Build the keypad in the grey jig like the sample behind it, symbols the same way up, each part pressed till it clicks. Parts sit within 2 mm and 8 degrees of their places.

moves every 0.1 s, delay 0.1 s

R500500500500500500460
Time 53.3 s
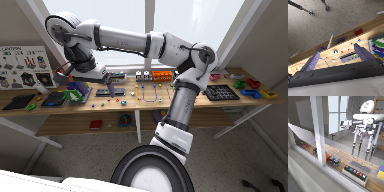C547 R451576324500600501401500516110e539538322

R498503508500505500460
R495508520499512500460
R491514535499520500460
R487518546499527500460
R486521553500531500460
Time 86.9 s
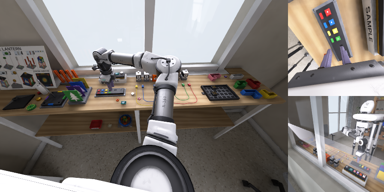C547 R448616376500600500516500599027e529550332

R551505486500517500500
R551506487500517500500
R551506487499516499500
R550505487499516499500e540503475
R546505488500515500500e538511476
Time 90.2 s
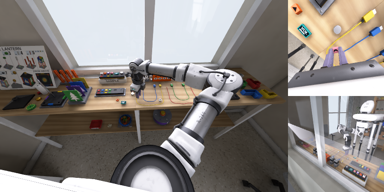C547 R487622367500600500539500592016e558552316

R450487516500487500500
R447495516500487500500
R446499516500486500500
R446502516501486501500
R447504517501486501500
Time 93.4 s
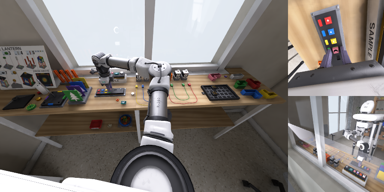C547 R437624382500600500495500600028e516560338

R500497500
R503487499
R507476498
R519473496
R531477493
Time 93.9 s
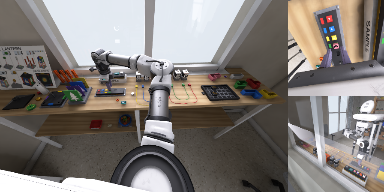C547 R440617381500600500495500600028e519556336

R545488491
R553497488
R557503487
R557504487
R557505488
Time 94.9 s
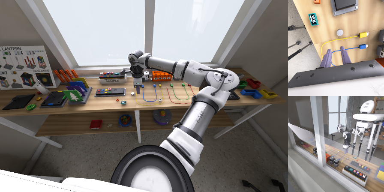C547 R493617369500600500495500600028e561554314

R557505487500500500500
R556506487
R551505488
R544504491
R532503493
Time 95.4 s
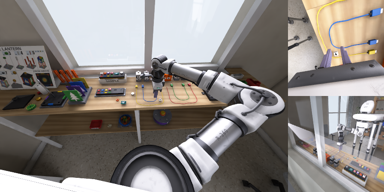C547 R522620362500600500495500600028e579557292

R522503495
R511502497
hold
hold
hold
R498510502500498500496
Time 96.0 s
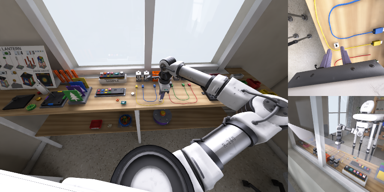C547 R528620361500600500495500600028e582558288

R497520502500497500500
R497522502
R499516501
R500511500
R501510500
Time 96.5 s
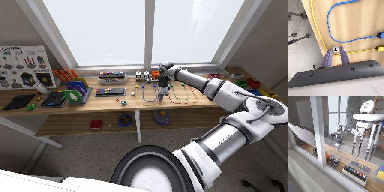C547 R527628362500600500492500600024e582562290

R500508500
R500505500
R500502500
hold
R500500500500500500475
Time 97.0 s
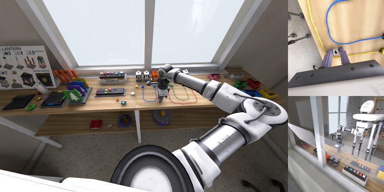C547 R528631362500600500492500600024e582563290

R500500500
hold
hold
hold
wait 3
R498488501500499500500
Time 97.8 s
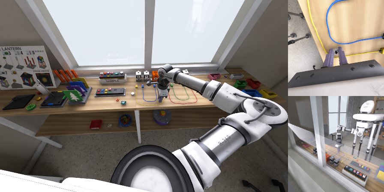C547 R528631362500600500492500600016e582563290

R493474501500497500500
R482464503500493500500
R470463504500488500500
R459469507500484500500
R452477508500481500500
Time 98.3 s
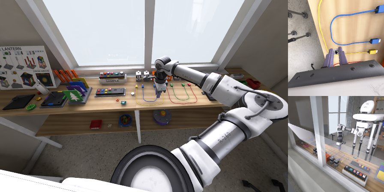C547 R519617363500600500480500598016e577556296

R448485508500479500500
R447491509500479500500
R446496509500479501500
R446498509500478501500
R446501509500478500500
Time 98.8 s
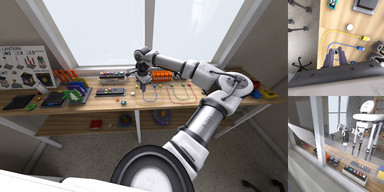C547 R492611368500600500446500584016e562554314

R446503509500479500500
R445504509501479501500
R446505509501478501500
R446505509501478500500
R446506509500479500500
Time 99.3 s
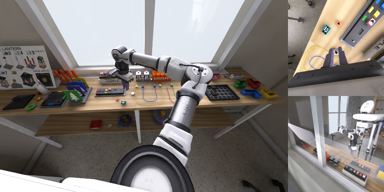C547 R464613372500600500418500557016e541557329

R446506509500479501500
R446506509500479501500
R446506509501479501500
R446507509501479500500
R446509509501478500500
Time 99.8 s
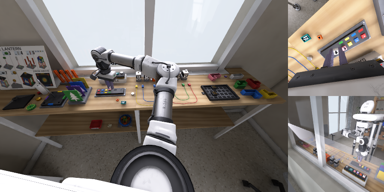C547 R436616377500600500403500523016e515561338

R448509509500479501500
R460509507500484501500
R474508505501490501500
R488505503501495500500
R496502501
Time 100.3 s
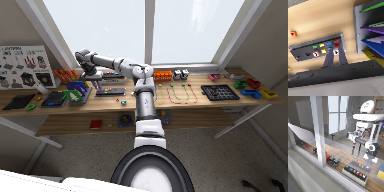C547 R416620380500600500400500495016e496565339

hold
hold
R501504499
R501507499
R501508499
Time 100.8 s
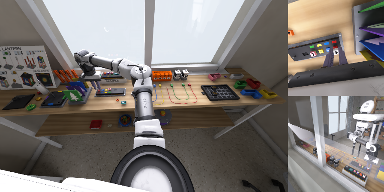C547 R416622380500600500400500494016e497566340

R500507500
R500506500
R500506500
R500509500
R500513500
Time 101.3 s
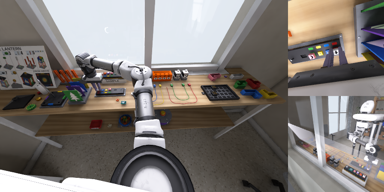C547 R416624380500600500400500495016e497567340

R500514500
hold
hold
R500507500
R500501500499500500510
R500500500499500500508
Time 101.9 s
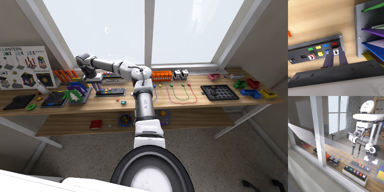C547 R416624380500600500400500495016e497567340

hold
hold
R500499500
R502494500
R505487498500501500505
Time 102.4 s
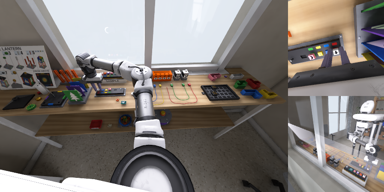C547 R416624380500600500400500495024e497566340

R513484494500503500500
R522485489500505500500
R535491483500507500500
R544498478500508500500
R549504476500509500500
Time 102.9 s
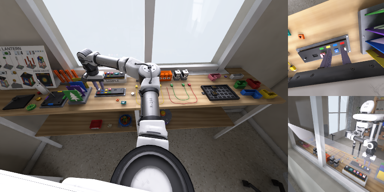C547 R427618374500600500400500503029e513562338

R548507477500510500500
R544507479499509499500
R538507481499508499500
R528505486499505500500
R519504491500504500500
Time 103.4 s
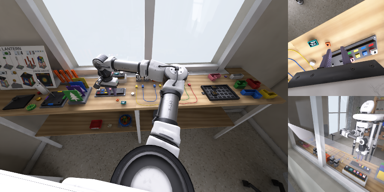C547 R447621364500600500401500517029e533562334

R509502495
R503501498
hold
hold
hold
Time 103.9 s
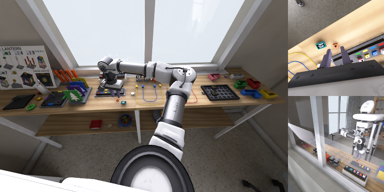C547 R452622362500600500402500520029e538562331

R500513499500499500500
R501526499500498500500
R501527499
R500518500
R500508500
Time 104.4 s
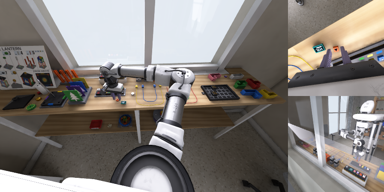C547 R453630362500600500402500518029e538566332

hold
hold
R500500500500500500471
hold
hold
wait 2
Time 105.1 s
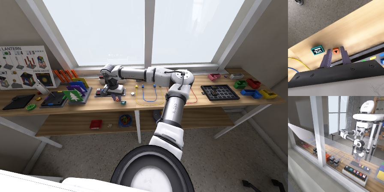C547 R453631362500600500402500518017e538566332

hold
hold
hold
R497487501500503500500
R493475504500508500500
R483467510500521500500
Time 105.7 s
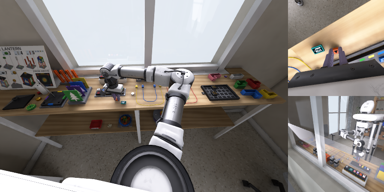C547 R452628362500600500402500521016e538566332

R474468517499533500500
R468475521499541500500
R466483522500543500500
R466489522500544499500
R466494522500543499500
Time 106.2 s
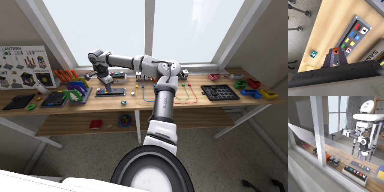C547 R438615371500600500433500574016e523558336

R467500521500542500500
R470506519501539500500
R479511514501529500500
R487513508501517500500
R495512504500508500500
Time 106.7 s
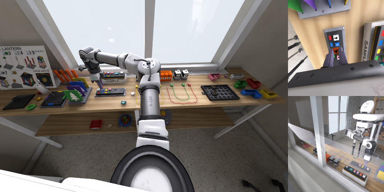C547 R424618380500600500492500600016e504558338

R498510501500503500500
hold
R500502500
hold
hold
R500504501
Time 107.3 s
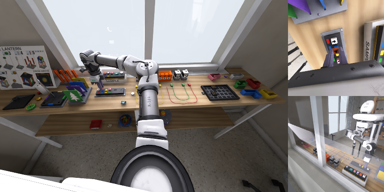C547 R423621381500600500494500600016e503559339

R500508501
R499509500
R499506500
R500505500
R501506500
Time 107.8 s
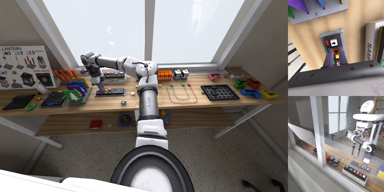C547 R423624381500600500494500600016e503561339

R501510500
R500514500
R500515500
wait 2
R501507500
R501502500499500500512
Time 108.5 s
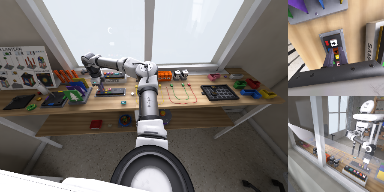C547 R422624381500600501494499600016e503561340

R500501500
R500500500
R500500500
R501498500
R502491499
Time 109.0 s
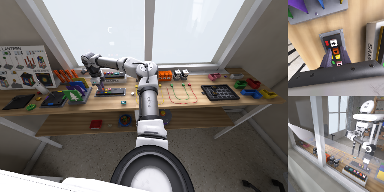C547 R423624381500600500494500600028e503561339

R505483497500500500506
R512479492500501500500
R521481487500502500500
R532488481500503500500
R539495476500504500500
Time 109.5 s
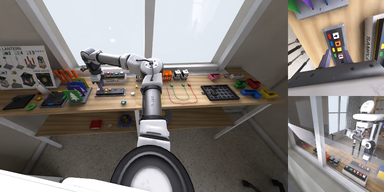C547 R429616377500600500496500600034e513555337

R543503473499504499500
R543507473499504499500
R543509473499504500500
R543510473500504500500
R539510476500504500500
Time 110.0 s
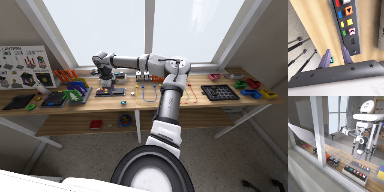C547 R451618364499600500503500600034e537553329

R533509479
R525506485499502500500
R517504490
R508502495
hold
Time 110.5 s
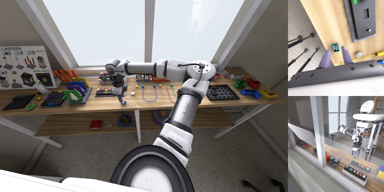C547 R464622355499600500507500600034e549553323

hold
hold
R500511500
R500521501
R499522501
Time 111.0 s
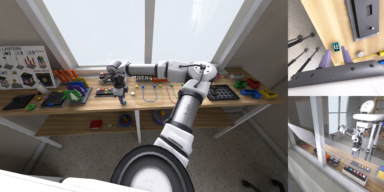C547 R464626355500600500507500600034e549555324

R500515501
R500508499
hold
hold
R500500500500500500465
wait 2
